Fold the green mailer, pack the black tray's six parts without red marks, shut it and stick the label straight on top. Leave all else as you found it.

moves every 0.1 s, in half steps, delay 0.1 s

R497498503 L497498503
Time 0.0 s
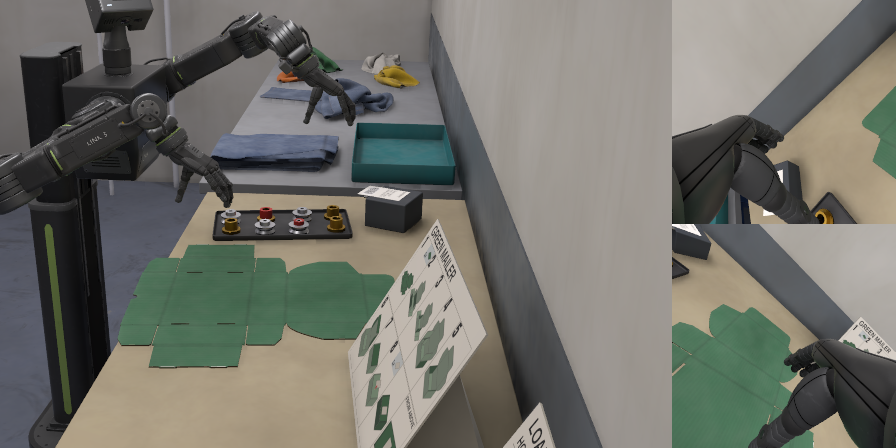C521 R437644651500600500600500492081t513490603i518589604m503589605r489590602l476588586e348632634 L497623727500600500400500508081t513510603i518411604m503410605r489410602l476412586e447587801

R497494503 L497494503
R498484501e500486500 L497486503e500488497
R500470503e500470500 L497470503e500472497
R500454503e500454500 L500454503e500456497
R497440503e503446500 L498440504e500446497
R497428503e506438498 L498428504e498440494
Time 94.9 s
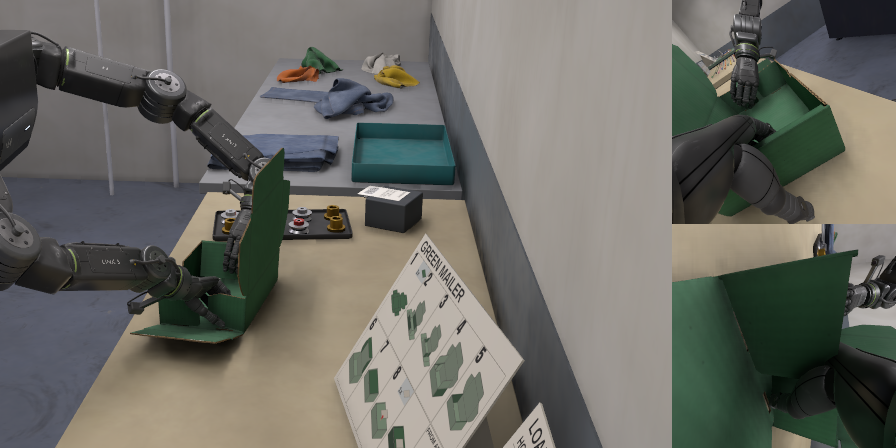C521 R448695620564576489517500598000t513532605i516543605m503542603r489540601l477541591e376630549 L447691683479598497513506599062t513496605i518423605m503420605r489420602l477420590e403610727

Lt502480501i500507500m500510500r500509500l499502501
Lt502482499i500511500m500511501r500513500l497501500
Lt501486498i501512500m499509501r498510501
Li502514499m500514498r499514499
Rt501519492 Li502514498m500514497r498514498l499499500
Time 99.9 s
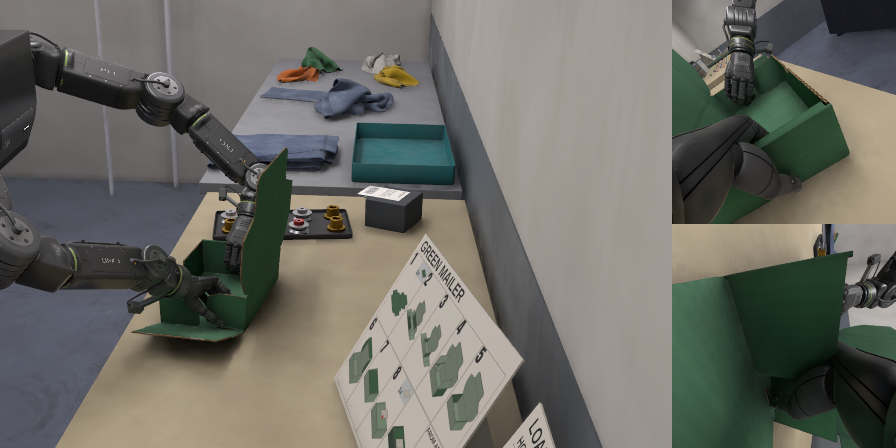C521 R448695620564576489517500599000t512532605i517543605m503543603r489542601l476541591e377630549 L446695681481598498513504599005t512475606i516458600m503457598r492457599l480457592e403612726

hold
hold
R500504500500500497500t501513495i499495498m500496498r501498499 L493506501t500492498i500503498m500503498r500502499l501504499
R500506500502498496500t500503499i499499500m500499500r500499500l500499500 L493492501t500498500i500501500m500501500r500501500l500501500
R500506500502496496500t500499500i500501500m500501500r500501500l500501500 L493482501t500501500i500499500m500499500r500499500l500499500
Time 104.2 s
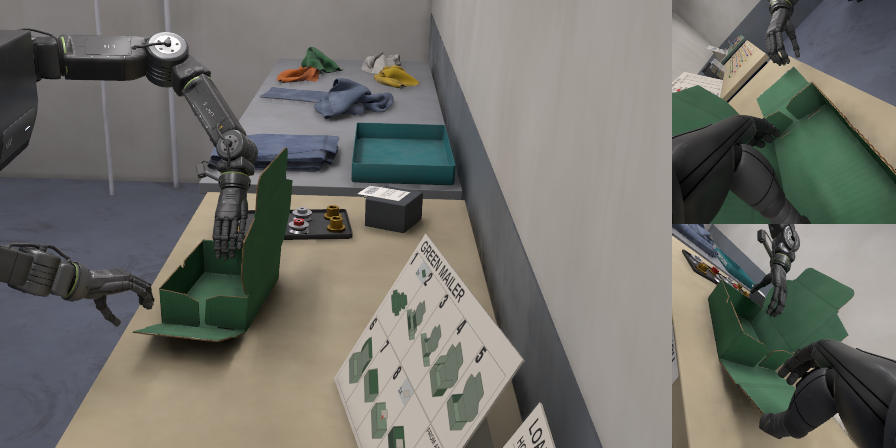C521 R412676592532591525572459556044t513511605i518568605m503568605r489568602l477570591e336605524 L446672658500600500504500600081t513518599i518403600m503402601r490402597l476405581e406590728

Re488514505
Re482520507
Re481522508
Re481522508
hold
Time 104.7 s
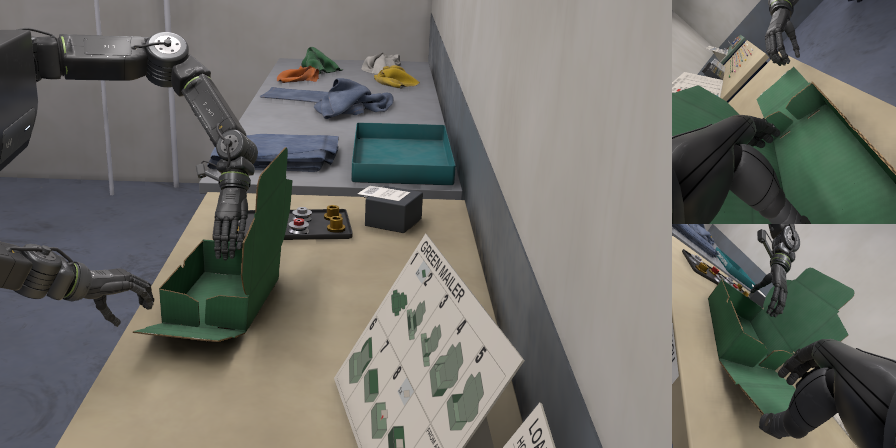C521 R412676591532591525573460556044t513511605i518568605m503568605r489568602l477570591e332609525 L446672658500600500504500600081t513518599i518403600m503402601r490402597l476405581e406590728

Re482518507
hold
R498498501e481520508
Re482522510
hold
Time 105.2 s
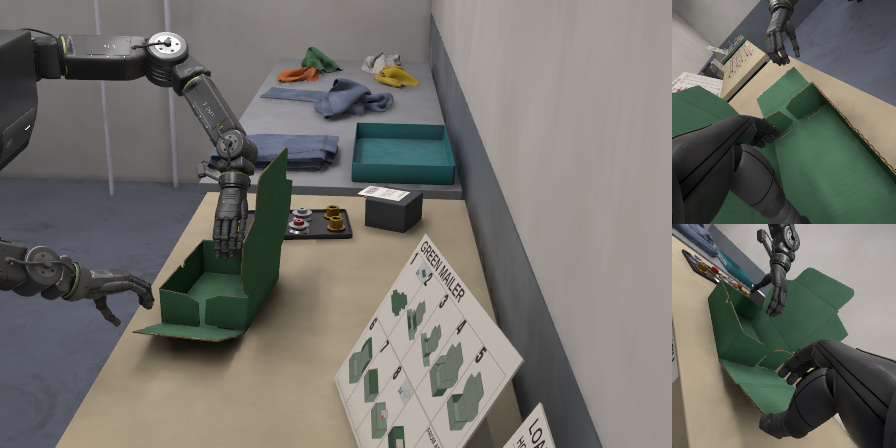C521 R412676591532591525573460556044t513511605i518568605m503568605r489568602l477570591e329612527 L446672658500600500504500600081t513518599i518403600m503402601r490402597l476405581e406590728

Re479526512
Re472532516
R500510503 L498518504
R504530507 L501552507
R508548509 L502584509
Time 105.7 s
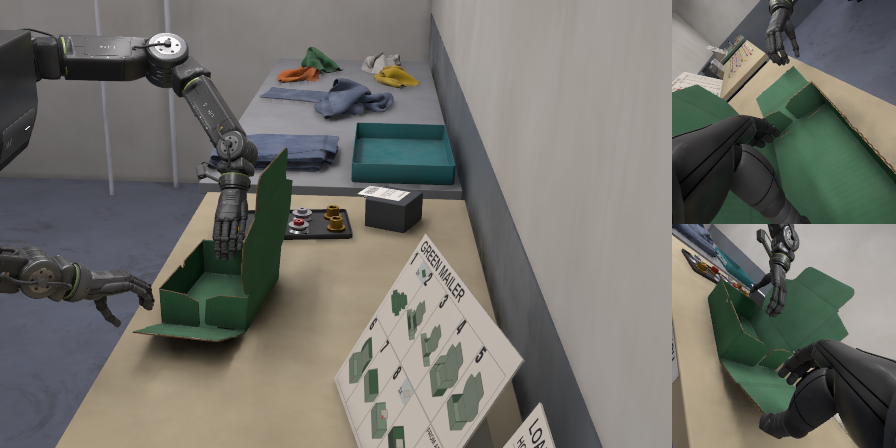C521 R412678592532591525572460556044t513511605i518568605m503568605r489568602l477570591e325618530 L446675658500600500504500600081t513518599i518403600m503402601r490402597l476405581e406592727

R511560509 L506604510
R518552506 L505602509
R534534500 L501586507502500499500
R539500503500502500500e525524511 L498568504
R535462510497504503500e497536521 L497556503
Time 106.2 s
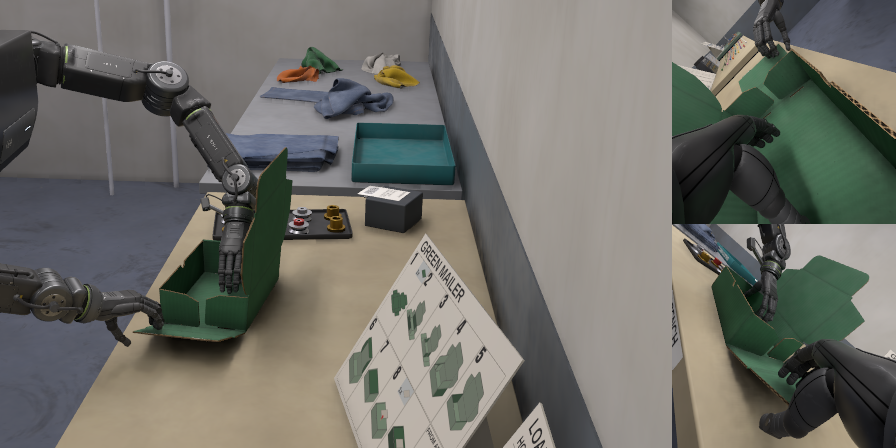C521 R417687592532591525573460556044t513511605i518568605m503568605r489568602l477570591e332623532 L448694659499600500504500600081t513518599i518403600m503402601r490402597l476405581e405607722

R525430526495508504500e471556537 L497544503
R519412544494512508500
R521404559494516508500
R525408570495518507500
R526418583497516503500 Lm501502502
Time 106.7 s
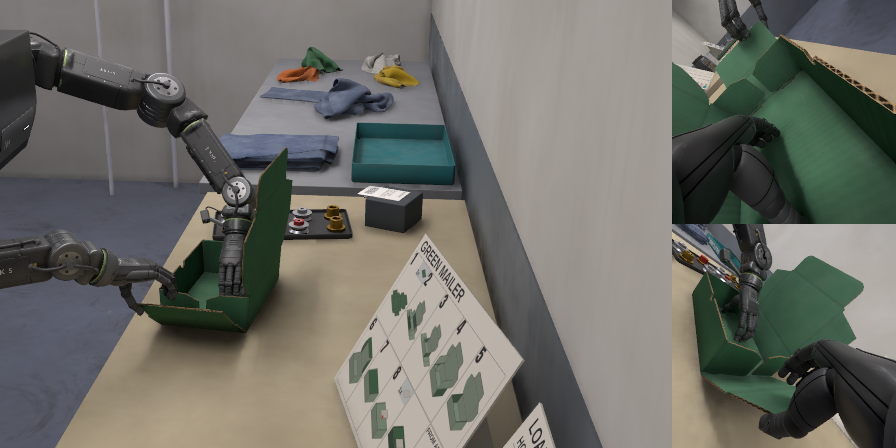C521 R422671601529594519578465551045t513510605i518568605m503568605r489568602l477570591e328638542 L448698660500600499504501600081t512519599i518403600m503401599r490402597l476405581e404611721

R524430597498514501500 Lt501500500
R523444608 Lm500503503
R523460617t500502499
R518474600
R511486566t500503500
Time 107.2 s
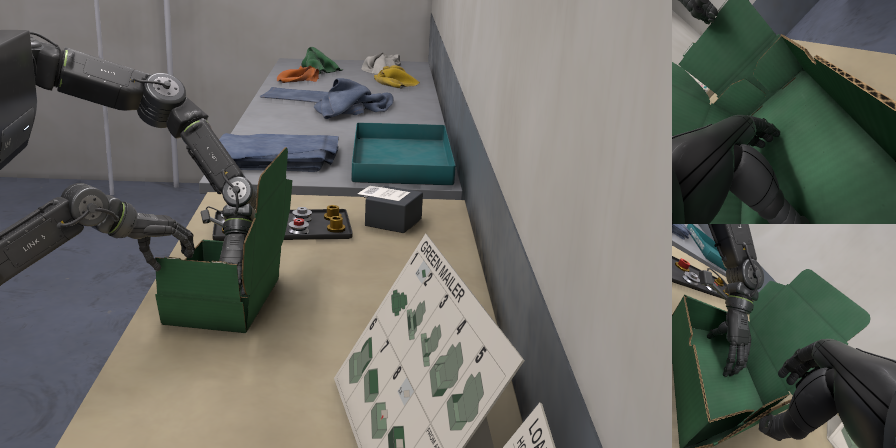C521 R427661622530594517582466546045t512510604i518568605m503568605r489568602l477570591e340654561 L448698660501600498504502600081t513519599i518403600m504401600r490402597l476405581e404611721

R489494527 Lm500504503
R455498499502500499500
R441490476502498499500t501502500
R451472455502490499500t502501500 L496512501
R478470430502482499500t501500500e476432403 Lm499505503
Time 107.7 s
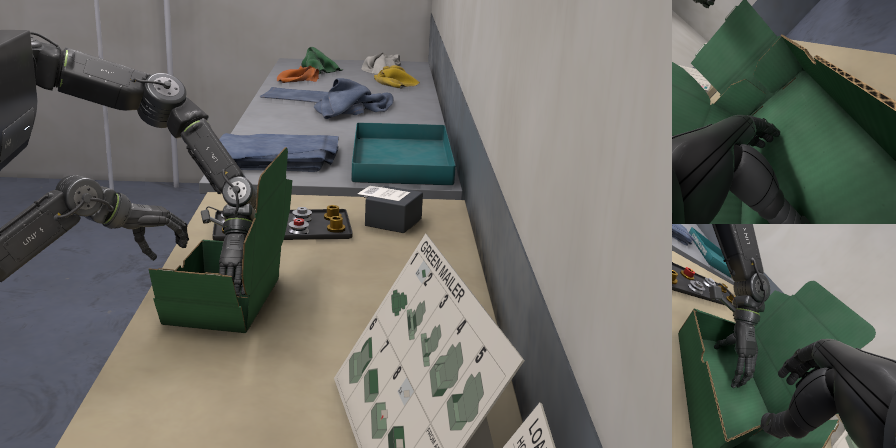C521 R420658623530594518581465547043t512512604i518568605m503568605r489568602l477570591e335652559 L448698660501600498504502600081t512519599i518403600m503401600r490402597l476405581e404612721

R500482403503472497500t500499500e484396375
R513500385505468496500e485364364
R518514375506464495500t500499500e495334363
R519524374506466495500e510326384
R521534375503470495500e509372427 Lm500506503
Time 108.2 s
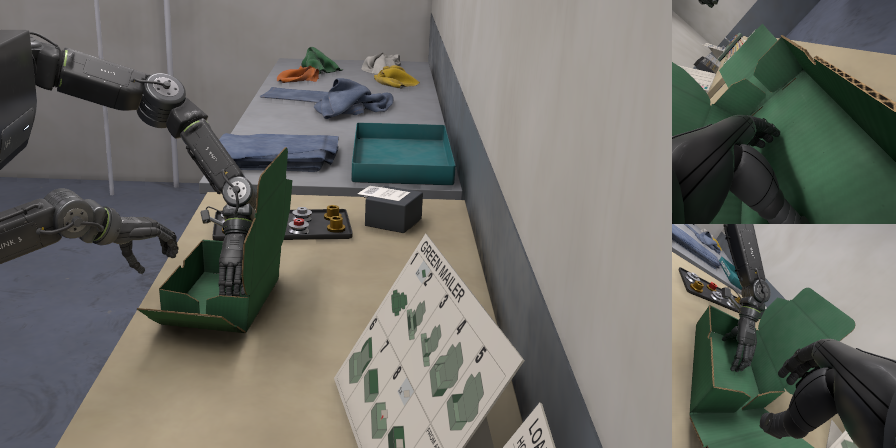C521 R421659601527592527567462564044t513512604i518568605m503568605r489568602l477570591e333625533 L448698659501600498504502600081t512519599i518403600m503401601r490402597l476405581e404612721

R522542374503474495500
R519546377503472495500 Lt501499501
R512540399506474495500
R505526438506480495500
hold
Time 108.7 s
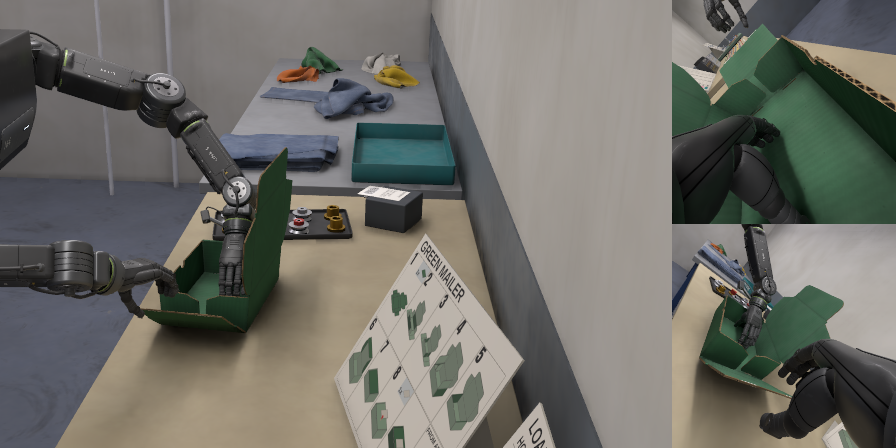C521 R425667578525591534553458574044t513512604i518568605m503568605r489568602l477570591e332625532 L448698659501600498504502600081t513519599i518403600m503402601r490402597l476405581e404612721

hold
hold
Lt501498500
R500502503t500502500i500498500m500498500r500498500l500497500 Lm500506502
R507522502508500494500t500505500i500495500m500495500r500495500l500494500
R513546502518500487500l500494500
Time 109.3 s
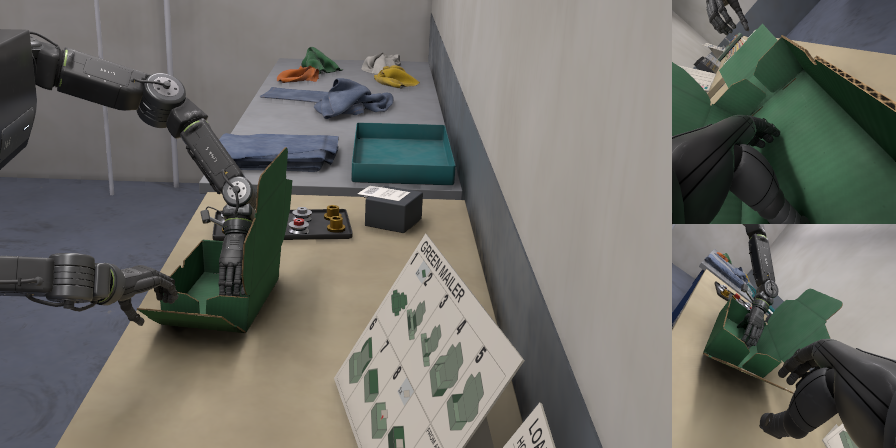C521 R425668577525590535551457574042t513512604i518567605m503567605r489567602l477568591e333627534 L448698659501600498504502600081t513519599i518403600m503402600r490402597l476405581e404612721

R514578507518500487500t500504500i500495500m500495500r500495500l500494500
R509594511t500504500i500495500m500496500r500495500
R505578512505500496500t500504500m500496500 Lt500498501m499507503
R502546509t500507499i500497500m500499500r500498500e508522519
Rt500501500i500499500m500499500 Lm499507504
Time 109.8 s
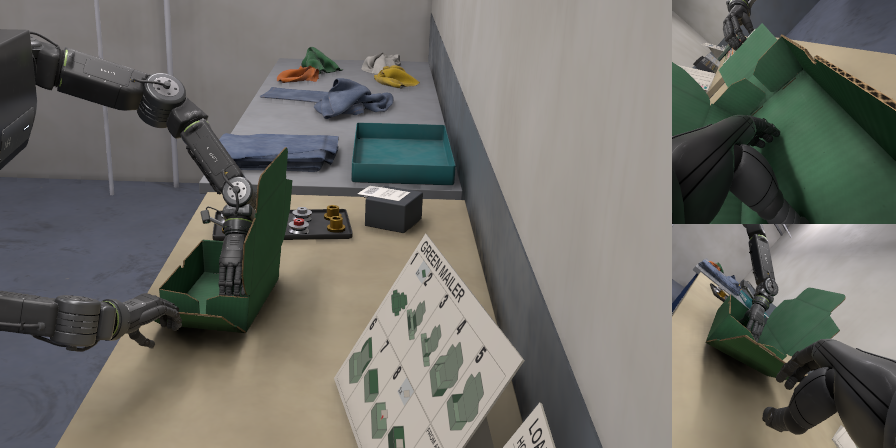C521 R427682579530585544548447570028t513519604i518559605m503559605r489559602l477561591e334640544 L448698659501600498504502600081t513519598i518403600m503402600r490402597l476405581e404611721

Rt500505499i500497500m500499500
Rt500498500i500501500
Ri500501500 Lm500508503
Rt500497501 Lm500508503
hold
R501500502
hold
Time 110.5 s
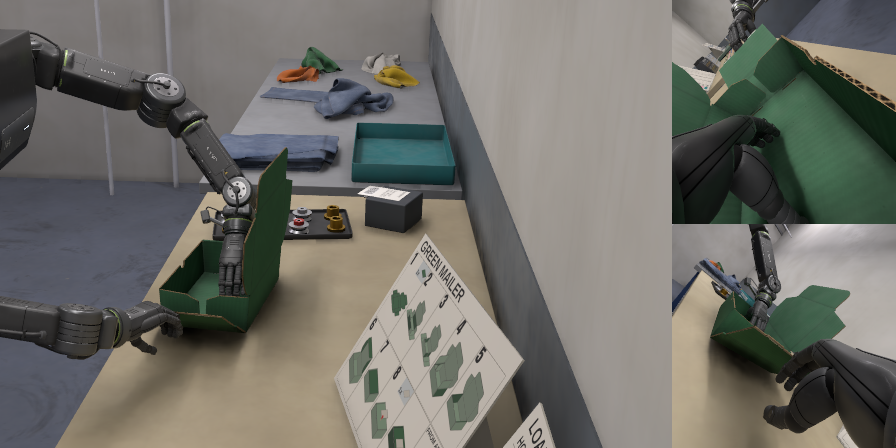C521 R427684579530585543548447570027t513519605i518559605m503558605r489559602l477561591e334640543 L448698659501600498504502600081t513519599i518403600m503402600r490402597l476405581e404612721

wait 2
R501494520t500495500i500505500m500505500r500505500l500505500 Lt501498502
R501484538498500501500t500490500i500511500m500511500r500511500l500508500
R501464554492498506500t500485500i500515500m500515500r500512501l500515500 Lm500508504
R503446560485496510500t500485500i500515500m500515500r500514500l500514498 Lt501497501
R505436569480494514500r500511500l500509498
